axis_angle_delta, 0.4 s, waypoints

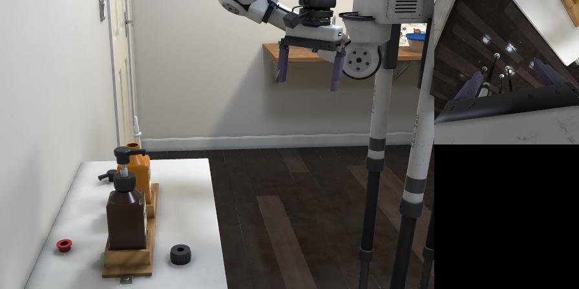R 441 221 355, 6 1 -100, 80 -60 4, 110. Base. Camera 746 1291 619, -9 -93 -35, -100 10 0

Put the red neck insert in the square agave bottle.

position: 0.0 0.0 0.0
base: 5.7 -6.0 0.0
